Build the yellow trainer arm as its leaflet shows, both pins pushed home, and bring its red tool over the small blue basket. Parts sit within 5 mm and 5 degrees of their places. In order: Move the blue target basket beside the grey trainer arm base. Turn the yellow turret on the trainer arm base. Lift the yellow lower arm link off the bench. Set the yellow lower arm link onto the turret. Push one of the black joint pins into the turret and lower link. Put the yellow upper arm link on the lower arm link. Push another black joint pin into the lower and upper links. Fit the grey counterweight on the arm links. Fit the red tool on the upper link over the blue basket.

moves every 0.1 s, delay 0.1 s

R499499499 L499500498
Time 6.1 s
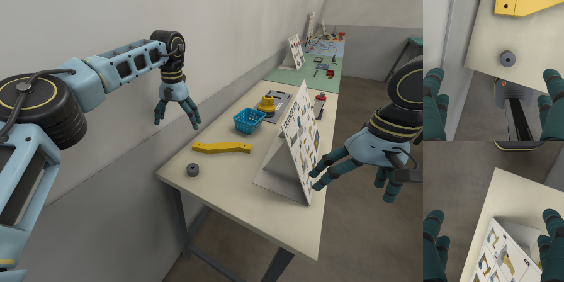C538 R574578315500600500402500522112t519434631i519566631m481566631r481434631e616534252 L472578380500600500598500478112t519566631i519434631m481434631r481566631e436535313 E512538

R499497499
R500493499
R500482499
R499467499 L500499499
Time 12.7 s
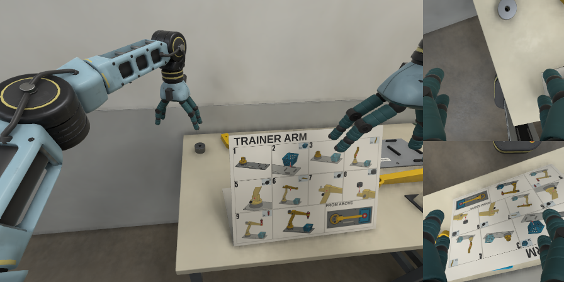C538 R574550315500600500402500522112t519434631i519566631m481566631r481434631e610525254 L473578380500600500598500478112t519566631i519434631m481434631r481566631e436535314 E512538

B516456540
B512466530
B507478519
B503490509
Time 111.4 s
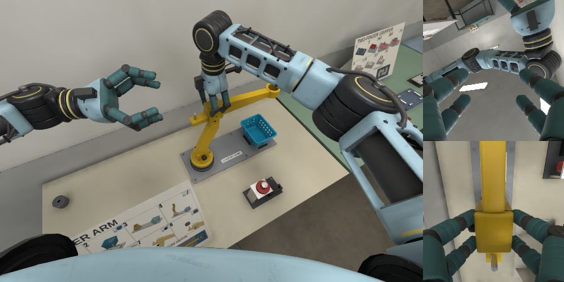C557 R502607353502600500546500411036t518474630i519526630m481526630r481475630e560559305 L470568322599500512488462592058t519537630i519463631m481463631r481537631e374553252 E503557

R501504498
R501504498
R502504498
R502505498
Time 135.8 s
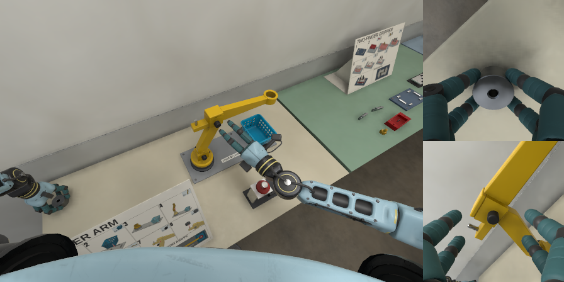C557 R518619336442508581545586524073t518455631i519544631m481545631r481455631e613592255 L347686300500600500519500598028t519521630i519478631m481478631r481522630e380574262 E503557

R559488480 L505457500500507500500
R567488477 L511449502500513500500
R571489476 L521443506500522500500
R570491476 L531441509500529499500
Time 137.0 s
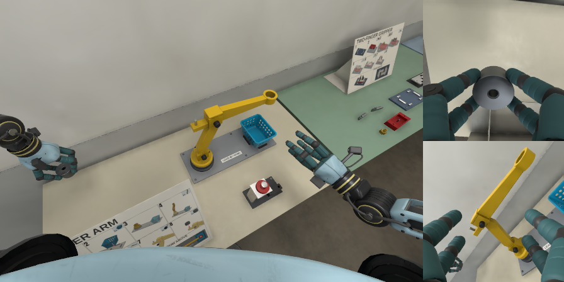C557 R562613322442508581545586524073t518455631i519545631m481545631r481455631e628554236 L387633315499600501589501545028t520521630i519478631m481478631r481522630e373550244 E503557

L566461521499527499500
L566462521499527499500
L567464521500526499500
L568465521500526499500
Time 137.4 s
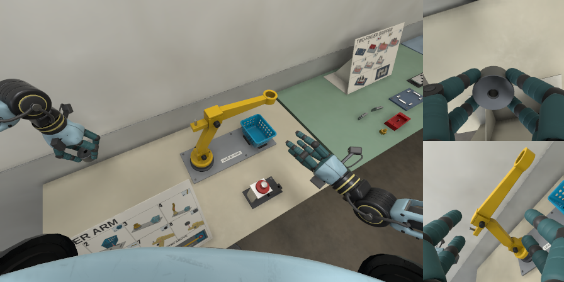C557 R562613322442508581545586524073t518455631i519545631m481545631r481455631e628554236 L410619323499600500599501513028t520521630i519478631m481478631r481522630e374554256 E503557

L569467521500526499500
L569468521500527499500e522510557
L569470521500527500500e529504560
L569471521500527500500t499486496i501524490m501525490r501476490
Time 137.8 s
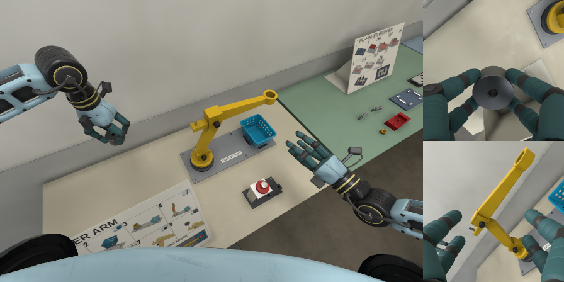C557 R562613322442508581545586524073t518455631i519545631m481545631r481455631e628554236 L434608331500600500598500480027t520521630i519478631m481478631r481522630e381558276 E503557

L570473520500527500500
L570475520501528499500
L571477519501530499500
L570480519501531499500
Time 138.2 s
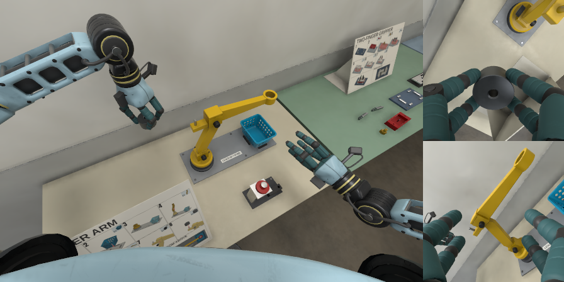C557 R562613321442508581545586524073t518455631i519545631m481545631r481455631e628554236 L460599338499600500585500447028t519521630i519478631m481478631r481522630e398557296 E503557

L568488518501533499500
L562498516501534499500
L548511512501530499500
L531521507501524499500
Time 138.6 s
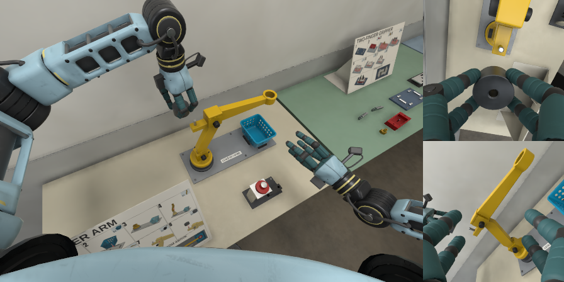C557 R562613321442508581545586524073t518455631i519545631m481545631r481455631e627554235 L482598345499600499557500418028t519521630i519478631m481478631r481522630e417556307 E503557

L515524503501514499500
L504521500501507499500
L498513499
L497506499
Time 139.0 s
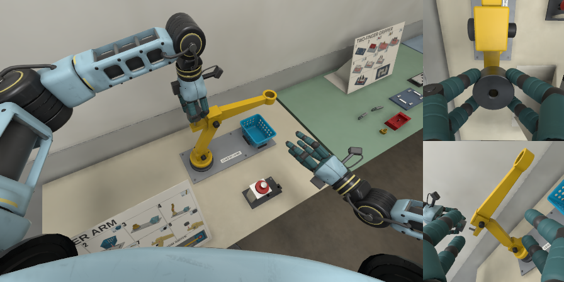C557 R562613321442508581545586524073t518455631i519545631m481545631r481455631e628554235 L487606346500600500545500411028t519521630i519478631m481478631r481522630e420559308 E503557

hold
hold
hold
hold
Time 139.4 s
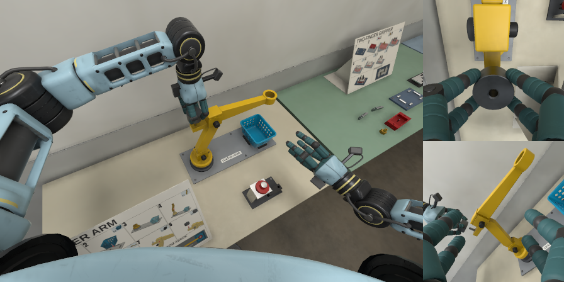C557 R562613321442508581545586524073t518455631i519545631m481545631r481455631e627554235 L486607346500600500546500411028t519521630i519478631m481478631r481522630e420560308 E503557

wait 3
R498499499
R497498498 L497499498
Li501524490m501525489r501476490
hold
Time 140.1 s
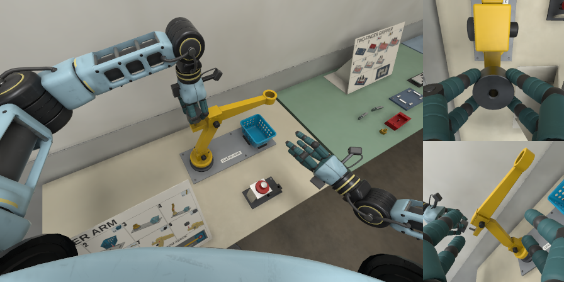C557 R561613321442508581545586524073t518455631i519545631m481545631r481455631e627554235 L486607346500600500546500411028t519521630i519478631m481478631r481522630e419560308 E503557

hold
Li501524490m501524489r501476490
Li501524490m501524489r501476490
Li501524490m501524490r501476490
L499500499500500501500t499486495i501524490m501524490r501476490
L500501500499500501500i501524490m501524490r501476490
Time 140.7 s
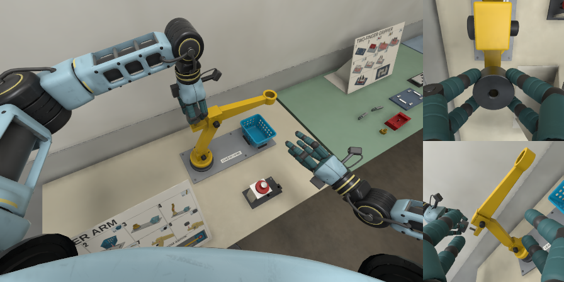C557 R561613321442508581545586524073t518455631i519545631m481545631r481455631e627554235 L486607346500600500546500411028t519522630i519478631m481478631r481522630e420560308 E503557

L500502500499500502500i501524490m501524490r501476490
L500503500i501524490m501524490r501476490
L500503500500500502500i501524490m501524490r501476490
L500503500i501524490m501524490r501476490
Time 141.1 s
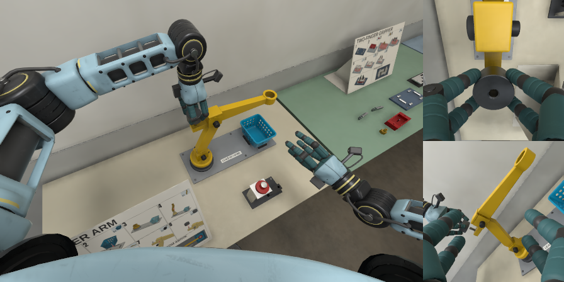C557 R561613321442508581545586524073t518455631i519545631m481545631r481455631e627554235 L486608346498600499546500411028t519522630i519478631m481478631r481522630e421560308 E503557

L500503499i501524490m501524490r501476490
L499503499500500500500i501524490m501524490r501476490
L499504498i501524490m501524490r501476490
L498504498i501524490m501524490r501476490
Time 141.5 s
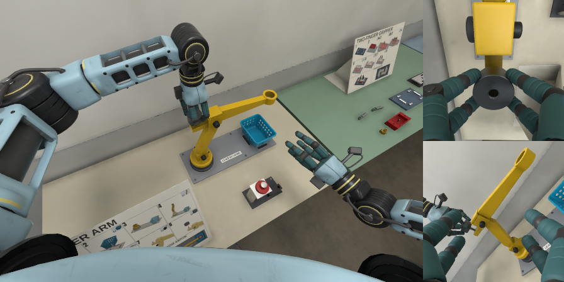C557 R561613321442508581545586524073t518455631i519545631m481545631r481455631e627554235 L487610347497600499546501411028t519522630i519478631m481478631r481522630e422560308 E503557

L499504498i501524490m501524490r501476490
L499504499i501524490m501524490r501476490
L499504499i501524490m501524490r501476490
L498504499i501524490m501524490r501476490
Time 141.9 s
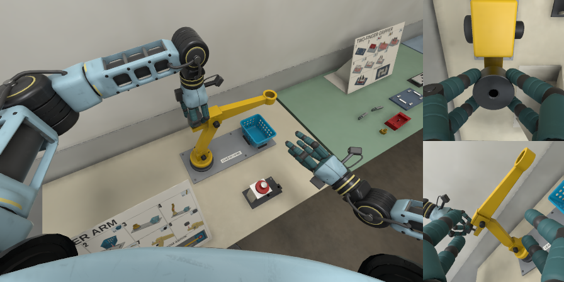C557 R561613321442508581545586524073t518455631i519545631m481545631r481455631e628554235 L487612346497600499546500411028t519522630i519478631m481478631r481522630e422562308 E503557

L498504498i501524490m501524490r501476490
L499504498i501524490m501524490r501475490
L499504498i501524490m501524490r501475490
L499503499i501524490m501524490r501475490
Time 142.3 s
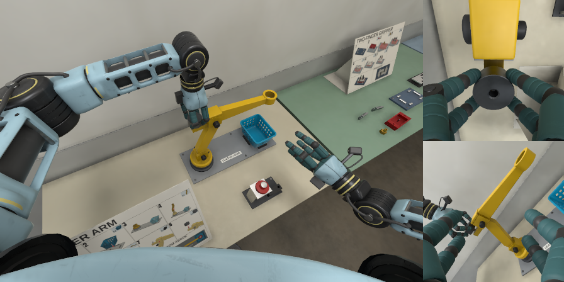C557 R561613321442508581545586524073t518455631i519545631m481545631r481455631e627554235 L486614346497600499546500411028t519522630i519478631m481478631r481522630e422562308 E503557

L499503499i501524490m501524490r501476490
L499502499i501524491m501524490r501475490
L498501498i501524491m501524490r501475490
L498500498i501524491m501524490r501475490
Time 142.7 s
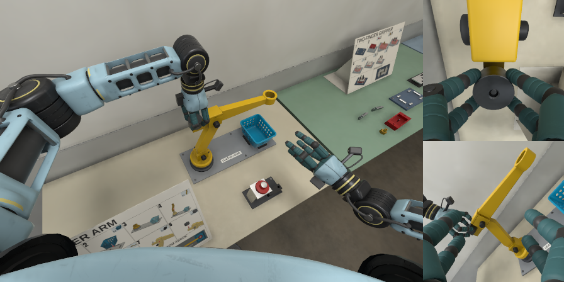C557 R561613321442508581545586524073t518455631i519545631m481545631r481455631e628554235 L487616347497600499546500411028t519522630i519478631m481478631r481522630e422563308 E503557

Li501524490m501524490r501475490
L499499499i501524490m501524490r501475490
Li501524491m501524490r501475490
Li501524491m501524490r501475490
Li501524491m501524490r501475490
L499500499t499491497i501516494m501516494r501483494
Lt500498499i500504499m500504499r500496499
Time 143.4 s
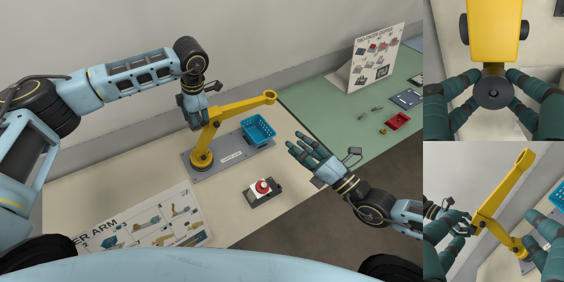C557 R561613321442508581545586524073t518455631i519545631m481545631r481455631e628554236 L486616347497600499546500411028t519522630i519478631m481478631r481522630e422563308 E503557

Lt500501500i500498500m500499500r500502500
Lt500503500i500497500m500497500r500504500
Lt500506500i500494500m500494500r500506500
Lt500512500i500489500m500489500r500511500
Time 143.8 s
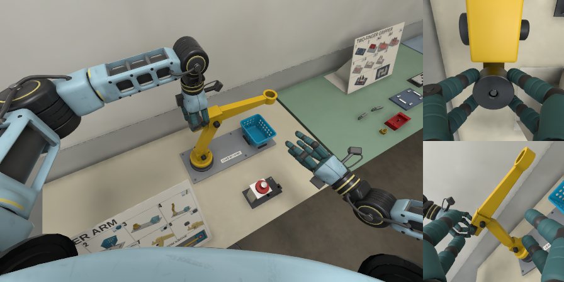C557 R561613321442508581545586524073t518455631i519545631m481545631r481455631e628554236 L487616347497600499546500411033t519524630i519475631m481475631r481526631e422563308 E503557

Li500491500r500509500
Lt499506500i500494500m500494500r500505500
Li500498500m500498500
Lt500499500
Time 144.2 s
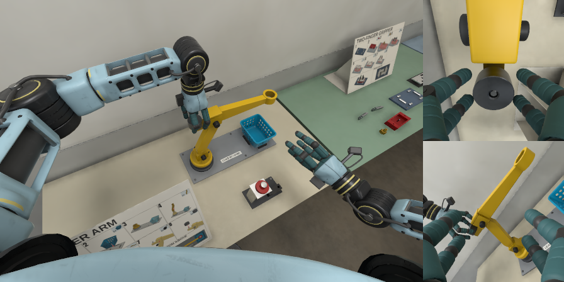C557 R561613321442508581545586524073t518455631i519545631m481545631r481455631e627554236 L487616347497600499546501411052t518535630i519466631m481466631r481534631e422563308 E503557

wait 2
R499501500500500497500t500505500i500496500m500496500r500505500 L499496498
R499502502500498492500 L499491498
R500506506500495482500t500505500i500496500m500496500r500505500 L499481499
R499511510499492472500i500497500m500497500r500504500 L498472499
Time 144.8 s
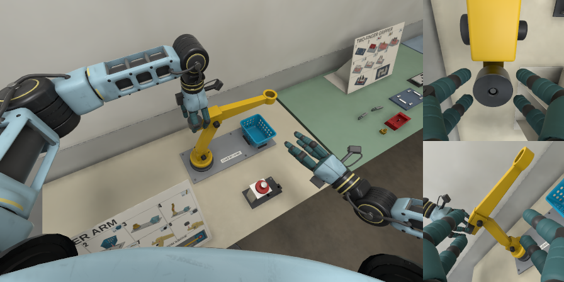C557 R561614322441513580552582525066t518460631i519541631m481542631r481459631e627553236 L487613347497600499546501411052t519534630i519466631m481466631r481534631e422562308 E503557

R498516512498489464500t500509499i500486499m500486499r500515499 L498466499
R496518512498486461500t500503500i500496500m500495500r500505500 L499466499
R494516507498485463500t500499500i500501500m500501500r500498500 L499473499
R491513502497485466500 L499483498
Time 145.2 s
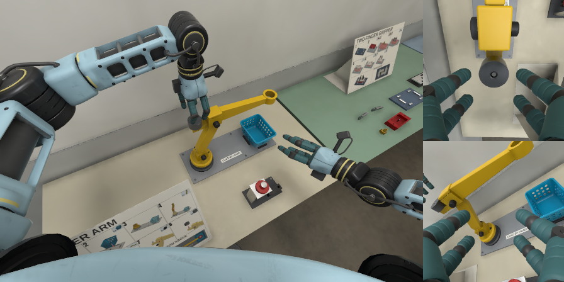C557 R560621327441542569578552534055t518464631i519535631m481535631r481466631e627553237 L487602347497600499546501411052t519534630i519466631m481466631r481534631e422557309 E503557

R487511496496483467500m500504500
R483511490495481467500
R477510482493477466500e499517517 L498499499
R472510475491473465500
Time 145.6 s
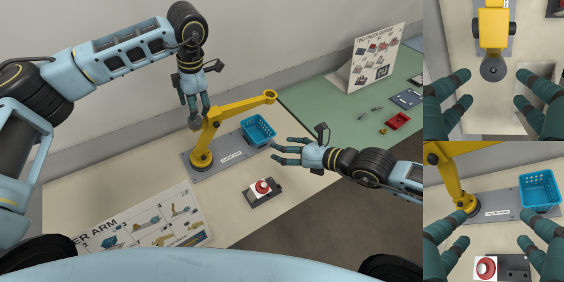C557 R556626325448565556584525549061t518461631i519539631m481539631r481461631e627556239 L486600346497600499546501411052t519534630i519466631m481466631r481534631e422556309 E503557

R470512469489470466500
R471515467488469469500
R477520472488474476500
R483524479490480483500
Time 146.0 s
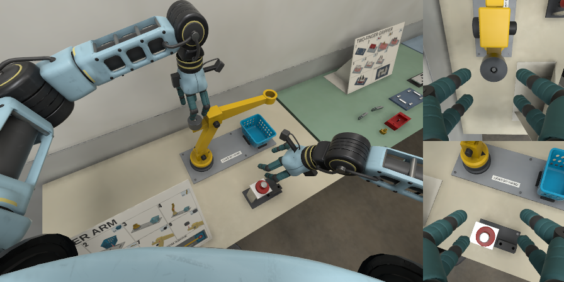C557 R546632313466590527563500578061t518461631i519539631m481539631r481461631e624568252 L486600347497600499546501411052t519534630i519466631m481466631r481534631e423556309 E503557

R490524487493489490500
R495520493
R498512497 L500499498
R499506498500499500500
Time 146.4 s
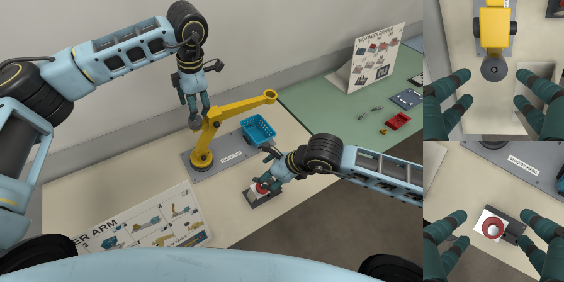C557 R544640310472594519555500584061t518461631i519539631m481539631r481461631e621573256 L487600346497600499546501411052t519534630i519466631m481466631r481534631e423556309 E503557

R499502498
hold
hold
hold
R499502499t500505500i500490500m500495500r500505500
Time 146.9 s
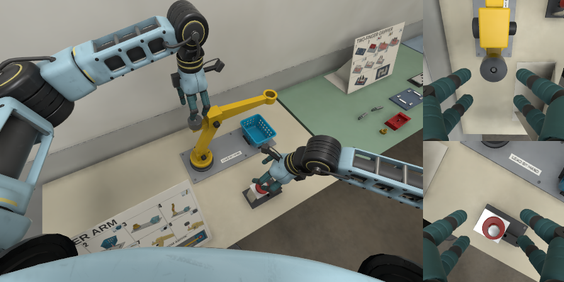C557 R544640310471594519554500584061t518461631i519539631m481539631r481461631e621574256 L487600346497600499546500411052t519534630i519466631m481466631r481534631e423556309 E503557

R499505499
R499512499t500505500i500495500m500495500r500505500
R499518498t500505500i500496500m500495500r500505500
R499525498t500505500m500495500r500505500
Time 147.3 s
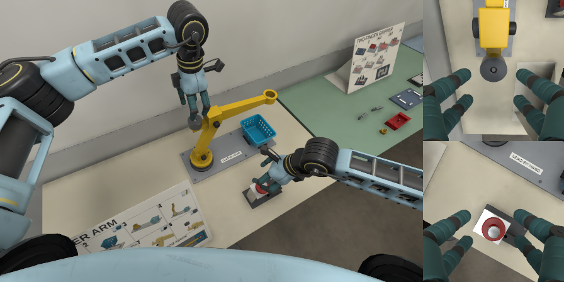C557 R544644310471594518554500584048t518467631i519531631m481534631r481466631e620575257 L487600346497600499546501411052t519534630i519466631m481466631r481534631e423556309 E503557

R500529499t500501500i500499500m500499500r500501500
R500529499t500506499i500489498m500490498r500510499
R499525499t500501500i500498500m500499500r500501500
R499518498t500506499i500491498m500490498r500509498
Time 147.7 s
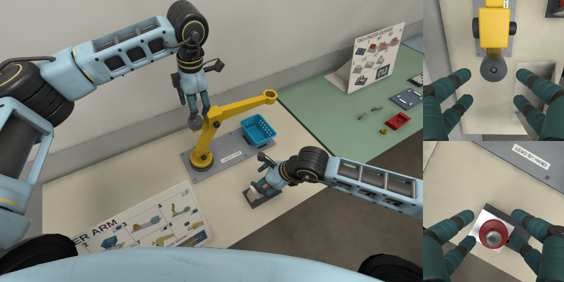C557 R544654310471594518554500584037t518472631i519525631m481527631r481472631e619579257 L487600346497600499546501411052t519534630i519466631m481466631r481534631e423556309 E503557

R499512498t500499500i500504500m500502500r500499500
R500506499
Rm500504501
hold
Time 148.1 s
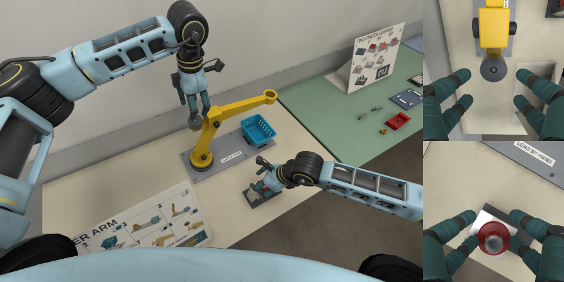C557 R544658310471594519554500584040t518472631i519528631m481528631r481472631e618581257 L487600346497600499546501411052t519534630i519466631m481466631r481534631e423556309 E503557

hold
Rt500490500i500509500m500492500r500508500
Rt500484500i500516500m500489500r500511499
Rm500484496r500516496
Rt500492500m500485495r500515495
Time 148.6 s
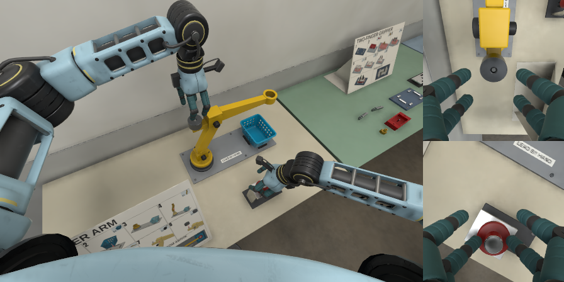C557 R544658310471594519554500584066t518458631i519540631m481520631r481481630e618581257 L487600346497600499546500411052t519534630i519466631m481466631r481534631e423556309 E503557

Ri500504500m500485494r500515494
Rm500485494r500515494
hold
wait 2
R499495499
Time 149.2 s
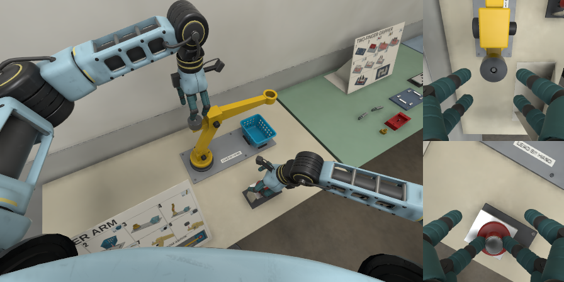C557 R544658310471594519554500584072t518456631i519544631m481518629r481483629e618581257 L487600346497600499546500411052t519534630i519466631m481466631r481534631e423556309 E503557

R499489499
R499475499
R499463499
R499450498
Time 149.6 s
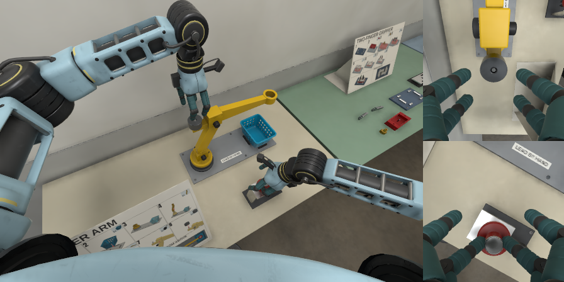C557 R544650309471594519554500584072t518456631i519544631m481518629r481483629e619578256 L487600346497600499546500411052t519534630i519466631m481466631r481534631e423556309 E503557

R499443499499500500500
R499439500498500500500
R500436503497499501500
R501433509496498501500
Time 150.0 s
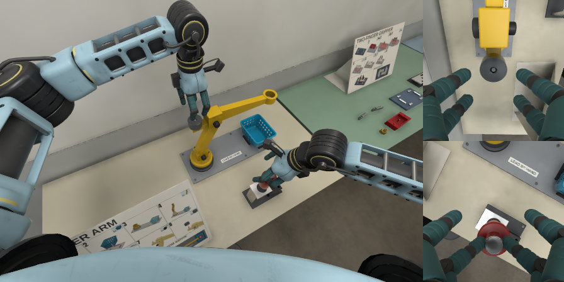C557 R544632310471594518555501584073t518456631i519544631m481518629r481483629e622572256 L487600346497600499546500411052t519534630i519466631m481466631r481534631e423556309 E503557

R503431516495497502500
R504431526495497502500
R505432534496498501500
R506436543
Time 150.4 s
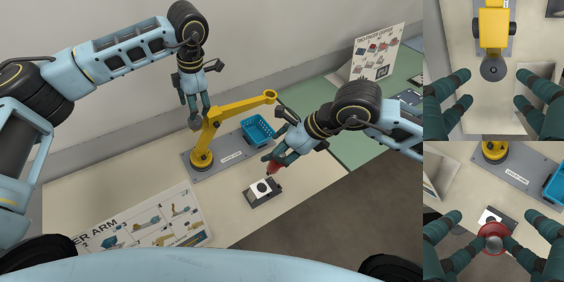C557 R545608317469594512552506585073t518455631i519544631m481518629r481483629e622566261 L487600347497600499546501411052t519534630i519466631m481466631r481534631e423556309 E503557

R506440549
R506445554501500500500
R505450559
R505457563502501499500
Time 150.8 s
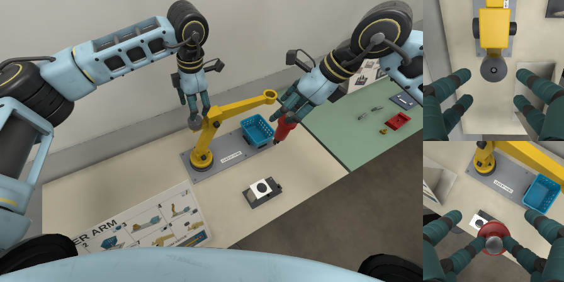C557 R549585338468594511552508585073t518456631i519544631m481518629r481483629e612562278 L487600346497600499546501411052t519534630i519466631m481466631r481534631e422556309 E503557

R505462566503501499500
R505469569503502498500
R504476571504502498500
R503488568504502498500
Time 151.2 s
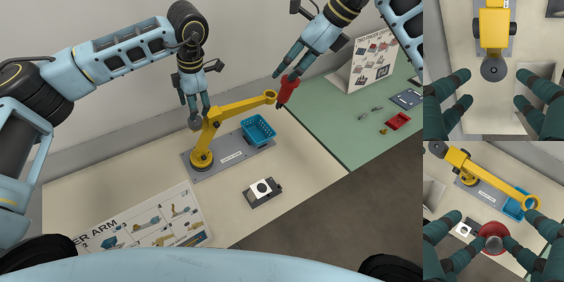C557 R551574359469594512552506585073t518455631i519544631m481518629r481483629e602557289 L487600346497600499546501411052t519534630i519466631m481466631r481534631e422556309 E503557

R502501562505502498500
R501515547505502498500
R501526532505502498500
R501528517
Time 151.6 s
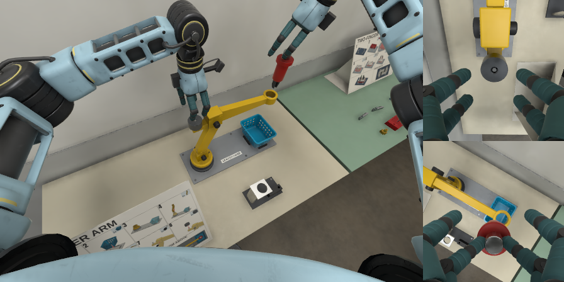C557 R552577381470594516554503584073t518455631i519544631m481518629r481483629e583549300 L487600346497600499546500411052t519534630i519466631m481466631r481534631e423556308 E503557

R501523506
R501514501
R501508498
hold
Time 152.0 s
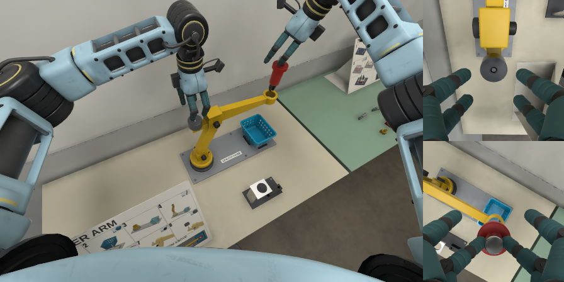C557 R552583384471594518554501584073t518455631i519544631m481518629r481483629e582551301 L487600346497600499546501411052t519534630i519466631m481466631r481534631e422556308 E503557

R499500498
hold
hold
hold
hold
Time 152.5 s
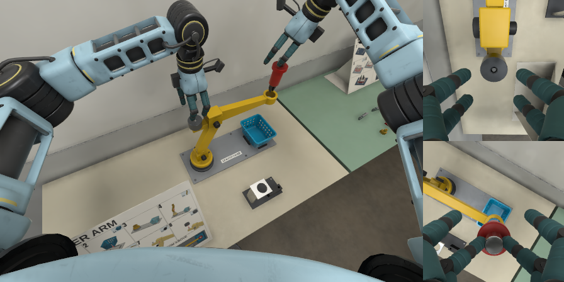C557 R552584384471594518554500584073t518455631i519544631m481518629r481483629e582552301 L487600346497600499546500411052t519534630i519466631m481466631r481534631e423556308 E503557

hold
R500499497
R500499496
hold
hold
